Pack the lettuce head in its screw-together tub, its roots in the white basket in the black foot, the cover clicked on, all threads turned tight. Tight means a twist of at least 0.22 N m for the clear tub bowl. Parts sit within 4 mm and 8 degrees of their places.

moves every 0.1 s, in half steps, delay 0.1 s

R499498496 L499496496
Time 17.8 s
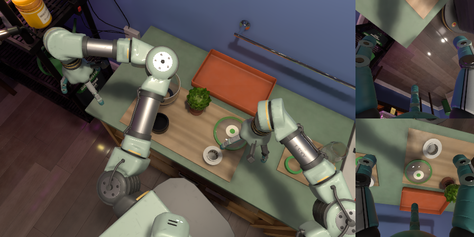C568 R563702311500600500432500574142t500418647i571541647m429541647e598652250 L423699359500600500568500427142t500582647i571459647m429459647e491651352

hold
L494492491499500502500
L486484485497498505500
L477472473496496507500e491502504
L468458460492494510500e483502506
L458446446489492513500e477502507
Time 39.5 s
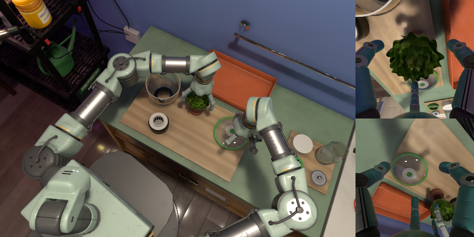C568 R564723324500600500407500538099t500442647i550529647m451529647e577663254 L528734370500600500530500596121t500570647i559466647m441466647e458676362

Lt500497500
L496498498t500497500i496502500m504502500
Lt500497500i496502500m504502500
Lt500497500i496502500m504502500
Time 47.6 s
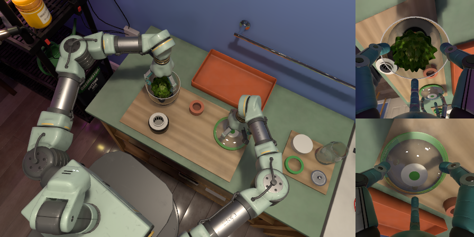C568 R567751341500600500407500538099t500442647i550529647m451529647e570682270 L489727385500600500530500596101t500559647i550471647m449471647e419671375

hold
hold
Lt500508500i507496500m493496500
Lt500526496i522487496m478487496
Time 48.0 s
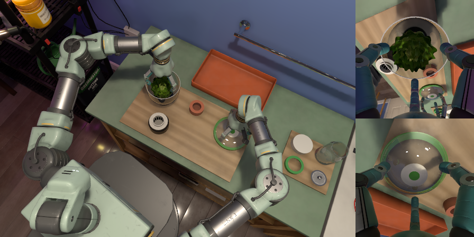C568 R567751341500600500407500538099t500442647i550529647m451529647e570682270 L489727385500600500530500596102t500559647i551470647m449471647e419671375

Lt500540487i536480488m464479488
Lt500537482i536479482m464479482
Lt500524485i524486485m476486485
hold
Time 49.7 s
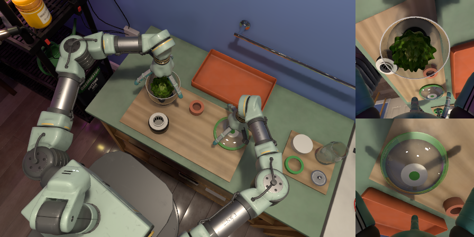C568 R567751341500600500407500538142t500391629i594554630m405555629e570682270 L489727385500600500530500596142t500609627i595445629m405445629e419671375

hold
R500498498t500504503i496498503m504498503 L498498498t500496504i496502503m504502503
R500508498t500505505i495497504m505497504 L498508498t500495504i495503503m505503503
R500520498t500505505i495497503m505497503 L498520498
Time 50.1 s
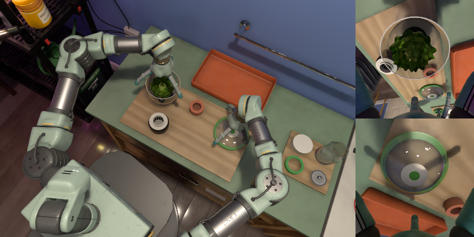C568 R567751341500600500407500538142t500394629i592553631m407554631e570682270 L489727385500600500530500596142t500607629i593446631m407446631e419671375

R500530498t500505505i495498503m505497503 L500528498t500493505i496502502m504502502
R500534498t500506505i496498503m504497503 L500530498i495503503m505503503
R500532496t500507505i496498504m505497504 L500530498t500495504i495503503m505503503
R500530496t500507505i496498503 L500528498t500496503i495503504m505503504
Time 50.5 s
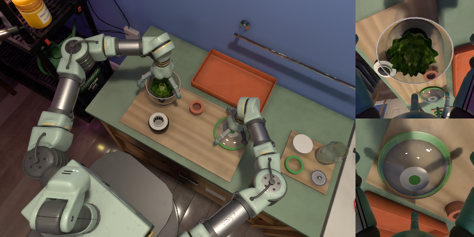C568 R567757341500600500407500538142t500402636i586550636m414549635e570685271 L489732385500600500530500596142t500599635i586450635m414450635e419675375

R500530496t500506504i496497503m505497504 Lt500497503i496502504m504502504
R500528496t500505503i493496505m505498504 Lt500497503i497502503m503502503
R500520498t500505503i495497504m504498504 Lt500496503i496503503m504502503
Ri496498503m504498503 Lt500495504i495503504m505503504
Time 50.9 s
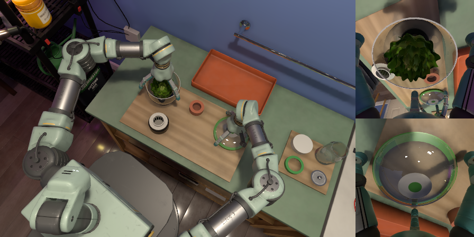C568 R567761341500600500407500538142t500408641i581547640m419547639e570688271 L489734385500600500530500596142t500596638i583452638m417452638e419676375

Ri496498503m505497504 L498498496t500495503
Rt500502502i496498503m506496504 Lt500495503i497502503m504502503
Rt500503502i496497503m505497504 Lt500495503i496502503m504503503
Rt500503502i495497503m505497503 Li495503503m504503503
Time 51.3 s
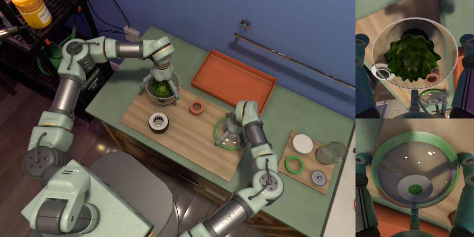C568 R567762341500600500407500538142t500411643i576544643m424544644e569689271 L489735385500600500530500596142t500590642i578455642m422455642e419676375

Rt500504502i499499500m506497502 L500498498t500497502i495503504m504502503
Rm502499501 Lt500497502i495503503m504502503
Rt500500499i497498502m504498502 Lt500497502i495503502m505502502
Rt500501500i493497504m505497503 Lt500496502i494503501m506503502
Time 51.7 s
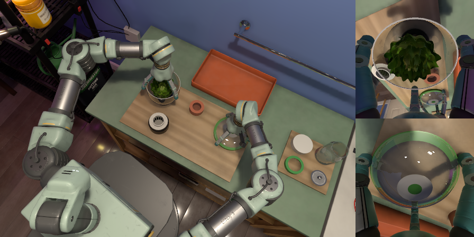C568 R567762341500600500407500538142t500414644i576543643m426543645e569689271 L489735385500600500530500596142t500585645i572459646m428458646e419676375

Lt500496501i498501500
Ri494498502 Li501499500m499499500
Ri495498502 Li494503502m505503502
Rt500502501i496498502m505498502 Li493504503
Lt500498501i492505502m507505502
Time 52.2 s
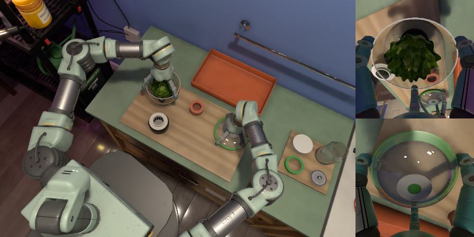C568 R567762341499600500407499538142t500414644i574543644m427542646e570689271 L489735385500600500530500596142t500582646i570460646m430459646e419676375

Li494503502m506503502
Rm504498502 Lt500496502
Lt500496502
R498494496 L498494496
R498476496 L496486492
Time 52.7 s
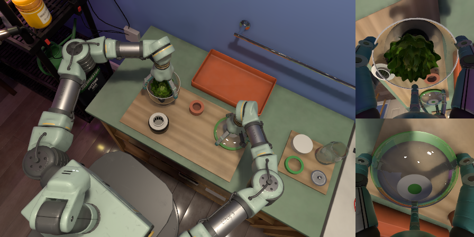C568 R567762341500600500407499538142t500414644i575543645m427542646e570689271 L489735385500600500530500596142t500583646i569461646m431460646e419676375

R498452496 L493472488500496500500
R498420496 L495454488500472500500
R497394490i497498501 L497440490500444500500
R495376480m503498501 L500446492500410500500e508494498
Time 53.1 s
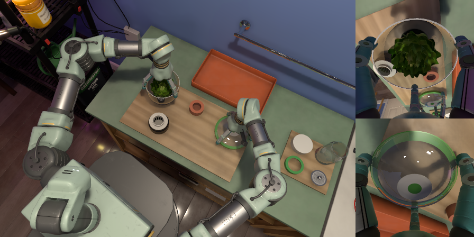C568 R567753340500600500408500538142t500414644i574542645m427542646e571683270 L488729384500600500519500598142t500582646i569460646m431460646e418674375

R492368466 L500460494500384500500
R489366453 L500474496500368500500
R488366441 L500480498500360500500
R486368435 L500482498500358500500
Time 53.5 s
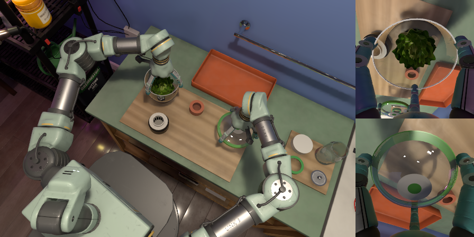C568 R566733335500600501407500538142t500414644i574542645m427541646e573670263 L488724384500600500456500590142t500582646i569460646m431460646e419675375

R486374435 L500482498500362500500
R489394445 L500472498500380500500
R489418457 L500456498500406500500
R494450472 L500432496500440500500
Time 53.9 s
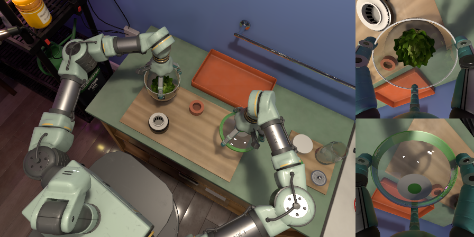C568 R564717327500600501407500538142t500414644i574542645m427541646e575662257 L489722384500600500412500548142t500582646i569460646m431460647e420676375

L497410488
R498488492 L496406462
R498494496 L494416430
Rt500502501i497499501 L490444396
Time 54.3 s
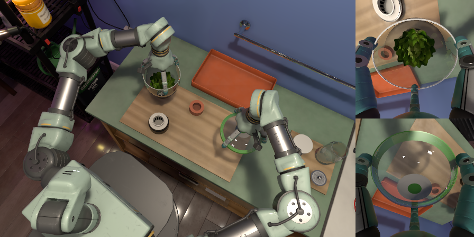C568 R564712324500600500407500538142t500414644i574542645m427541646e575658254 L488708380500600500404500530142t500582646i569460646m431460647e421668374

L486470377
L486490367e512522503
L486500367
L487502385t500497501i495504502m504503502
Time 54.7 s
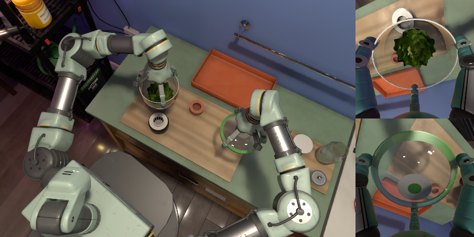C568 R564712324500600500407500538142t500414645i574541645m427541646e575657254 L486705360500600500405500530142t500582646i569460646m431460647e422669374

L488502409
L492500442
L496498468
hold
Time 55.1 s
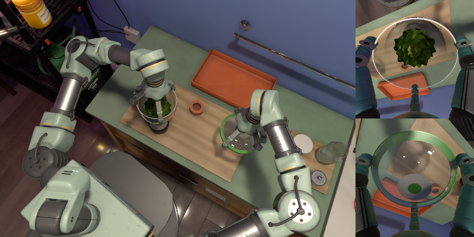C568 R564712324500600500407500538142t500414645i574541645m427541646e575657254 L485705349500600500405500530142t500583646i569461647m431460647e425671374

hold
hold
hold
L498510498
L496524498
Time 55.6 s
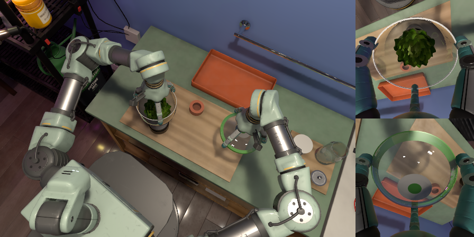C568 R564712324500600500407500538142t500414645i574541645m427541646e575657254 L485706349500600500405500530142t500583646i569461647m431460647e425671374

L496540498
L496548498
L498554498
L498554500
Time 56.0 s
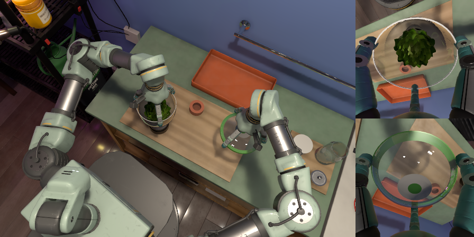C568 R564712324500600500407500538142t500414645i574541645m427541646e575657254 L485712349500600500405500530142t500583646i569461647m431460647e424677375

Ri498500501 L498552498
L498544498
L498534498500508500500
Ri497499501 L498524498500516500500
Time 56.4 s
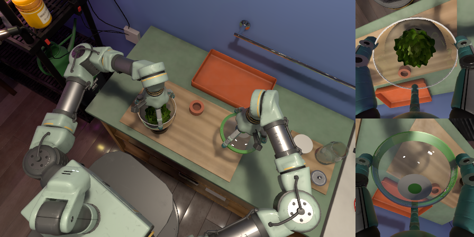C568 R564712324500600500407500538142t500415645i574542645m427541646e575657254 L485720349500600500405500530142t500583646i569461647m431460647e424683375

L498516498500530500500
L498510498500540500500
Ri498499501 L498504498500546500500
L498502498500550500500
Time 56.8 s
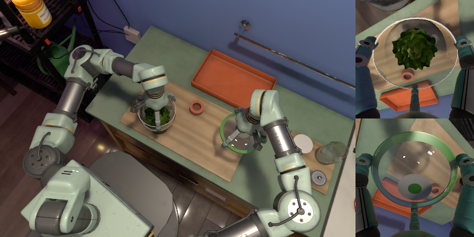C568 R564712324500600500407500538142t500415645i573542645m427541646e575657254 L485723349500600500410500544142t500583646i569461647m431460647e423683375

L498502496500554500500
L498502498500560500500
L498502498500562500500
L498504498500566500500
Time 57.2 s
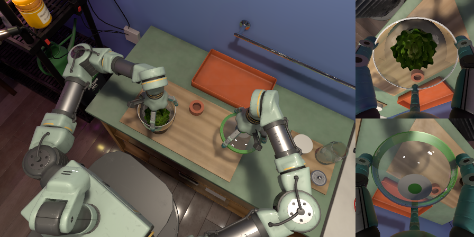C568 R564712324500600500407500538142t500415645i574542645m427541646e575657254 L485723349500600500424500565142t500583646i569461647m430461647e422681375

L498502498500574500500
L496502496500584500500
L496502498500592500500
L496502498500596500500
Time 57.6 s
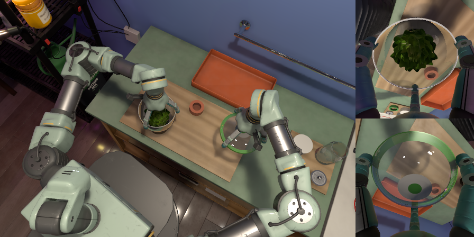C568 R564712324500600500407500538142t500415645i574542645m427541646e575657254 L485724349500600500454500589142t500583646i568461647m430460647e421679375

Ri498498501 L498502500500606500500
L496502498500616500500
L496502498500630500500
L496502500500642500500
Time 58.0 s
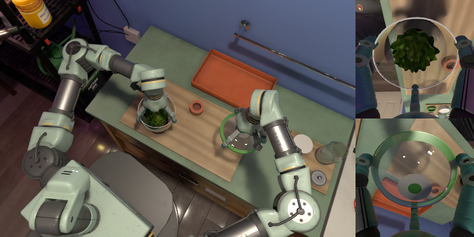C568 R564712324500600500407500538142t500415645i574541645m427541646e575657254 L484725349500600500516500599142t500583646i569461647m430461647e420674375

Ri497500501 L498502500500650502500
L498502502500652502500
L498502502500654502500e500476496
L498502502500654500500
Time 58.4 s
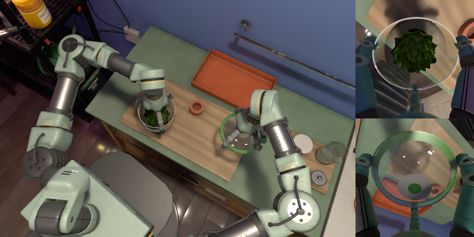C568 R564712324500600500407500538142t500415645i574542645m427541646e575657254 L484725349500600500575500566142t500583646i569461647m430461647e419670375

Ri498499501 L498502502500654500500
L498502502500654500500
L500502500500654502500
L500502500500654502500
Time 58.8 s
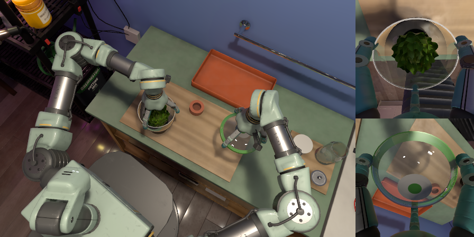C568 R564712324500600500407500538142t500415645i574542645m427541646e575658254 L484725349500600500598500480142t500583646i568461647m430461647e418664374

L502502500500654502500
L502502500500654500500
L502502500500654500500
L502502498500654500500i496503501m505501501
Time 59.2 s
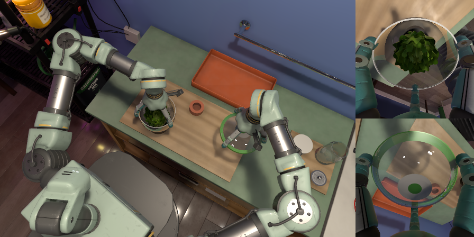C568 R564712324500600500407500538142t500415645i574542645m427541646e575658254 L484725349500600500560500420142t500583646i569461647m430461647e418661373

Ri498498501 L502502498500654500500
L502502498500654500500
L502502498502654500500
Ri497499501 L500502496502646500500
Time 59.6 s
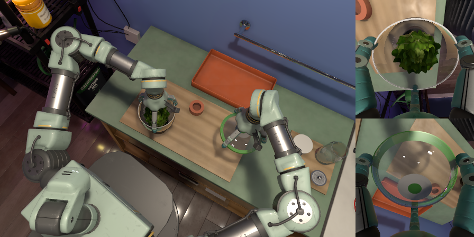C568 R564712324500600500407500538142t500415645i574541645m427541646e575658254 L485725349500600499473499404142t500583646i569461646m430460646e419657372

L500500496502608500500
Ri497500501 L500500498500564500500
L500500498
hold
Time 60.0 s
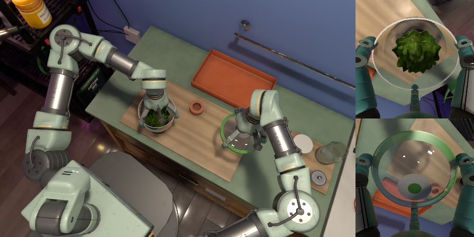C568 R564712324500600500407500538142t500415645i574541645m427541646e575658254 L485726349500600500427500432142t500583646i569461646m430460646e419655371

hold
hold
L500500498502500500500t499497501i496502502m504502502
Lt500499501i499501501m501501501
Ri498499501 Lt500501500i501500500m499500500
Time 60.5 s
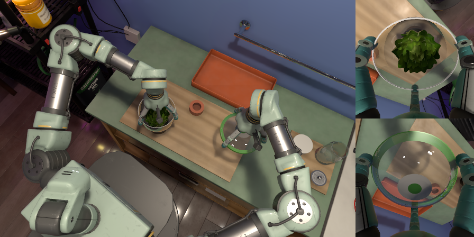C568 R564712324500600500407500538142t500415645i573542645m427541646e575658254 L485726349500600500424499435142t500583646i569461646m430460646e419655371

Lt500502499i502499500m499499500
Lt500503498i503498500m498498499
Lt500504497i504498499m497497498
L498498498t500506496i507495496m494496496
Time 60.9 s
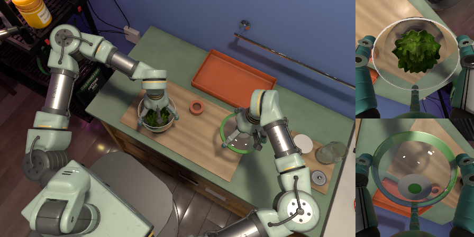C568 R564712324500600500407500538142t500415645i574542645m427541646e575658254 L485726349500600500424500435142t500586645i572460646m428459646e420655371

Lt500503498i505496496
Lm497498498
Li501499499
hold
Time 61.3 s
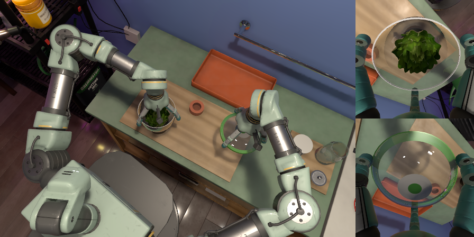C568 R564712324500600500407500538142t500415645i574542645m427541646e575658254 L485726349500600500424500435142t500590642i577456642m422456642e419655371

Ri498498501
L498498498500496500500
L496496496500474498500
L496494496500444498500
Ri497500501 L496492496500408498500
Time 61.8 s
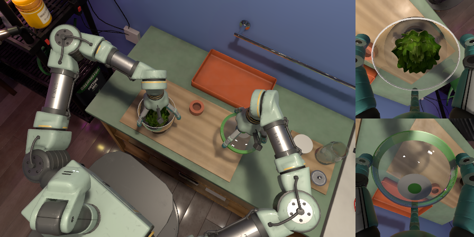C568 R564712324500600500407500538142t500415645i574541645m427541646e575658254 L485726349500600500428500430142t500590642i578455642m422456642e419655371

L496494498500382500500
L498496498500366500500
L498498498500360500500
Ri498499501 L500498498500356500500
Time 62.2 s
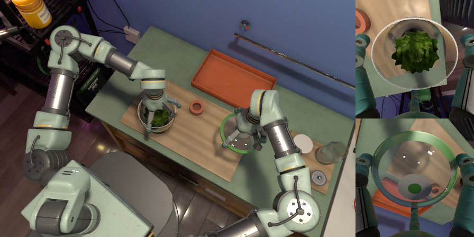C568 R564712324500600500407500538142t500415645i573542645m427541646e575658254 L484725349500600500490500400142t500590642i578455642m422455642e419658372

L498498498500354500500
L498498498500354500500
L498498498500354500500
L500498498502354500500
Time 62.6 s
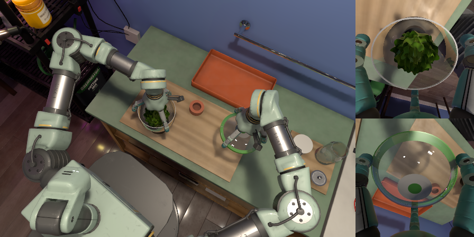C568 R564712324500600500407500538142t500415645i574542645m427541646e575658254 L484725349500600500563500422142t500590642i578455642m422455642e419661373

L498498498500354500500
L500498498502354500500
L498498498500354498500
L498498498502354500500
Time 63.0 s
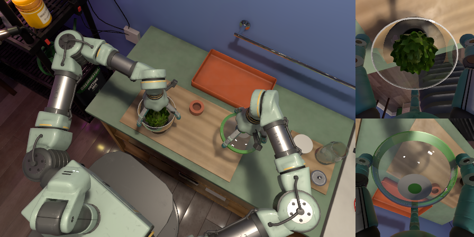C568 R564712324500600500407500538142t500415645i574542645m427541646e575658254 L484725349500600500598500480142t500590642i578455642m422455642e419664374

L498496498500356498500e504538506
L498498498500356500500
L498498498500358500500t500499500
L498498498500378500500
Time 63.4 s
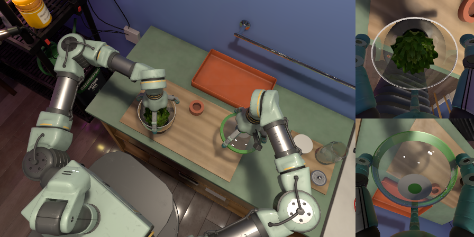C568 R564712324500600500407500538142t500415645i574542645m427541646e575657254 L484725349500600500579500562142t500590642i578455642m422455642e419670375

L500498498500404500500
L500498498500440500500
L500498498500468500500
hold
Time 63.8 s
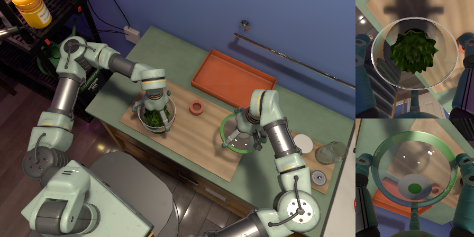C568 R564712324500600500407500538142t500415645i574542645m427541646e575658254 L484725349500600500548500588142t500589642i578455642m422455642e420673375

hold
Ri497498501
hold
Lt500497502i496502502m503501502
Ri498499501 Lt500496503i496502503m503502503
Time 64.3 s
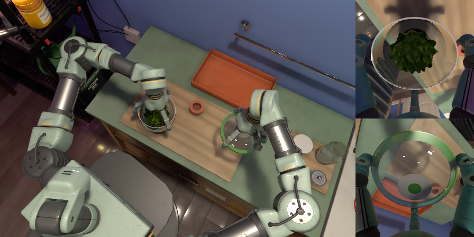C568 R564712324500600500407500538142t500415645i573541645m427541646e575658254 L484725349500600500545500589142t500589642i578455642m423455642e420673375

Li496502503m503502503
Lt500497502i497502502m505503503
Lt500497501i495503502m507504502
Lt500497502i495503502
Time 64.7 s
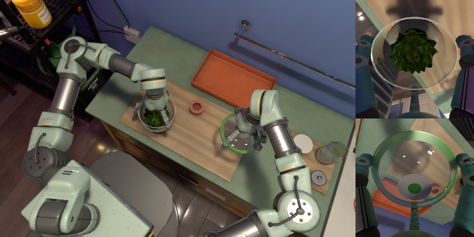C568 R564712324500600500407500538142t500415645i574541645m427541646e575658254 L484725349500600500545500589142t500585645i573458645m427458646e420673375

Lt500497501i501499500m499499500
hold
Li492504503m508504503
Lt500495502i486508505m514508504
L498498496500504500500t500494502
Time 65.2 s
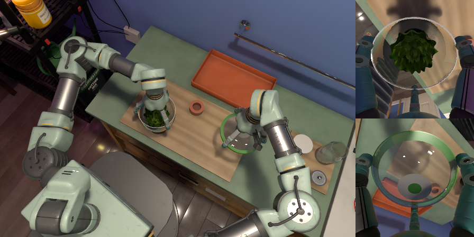C568 R564712324500600500407500538142t500415645i574541645m427541646e575658254 L484725349500600500545500589142t500582646i571460646m431460647e420673375

L498502498500520500500i490505504m510505503
L498506498500542500500t500493502i490505503
L498506498500574500500m508505503
L498506498500600500500
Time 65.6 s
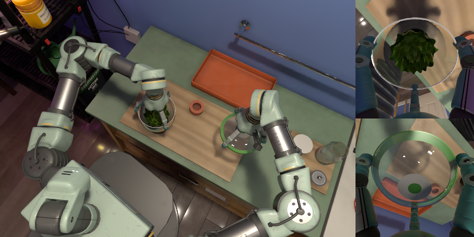C568 R564712324500600500407500538142t500415645i574541645m427541646e575657254 L484725349500600500556500583142t500581646i570460647m431461647e420672375

L498506498500620500500
L498506498500628500500i492506503m509505503
Ri497500501 L498506498500632500500
L498506498500634502500
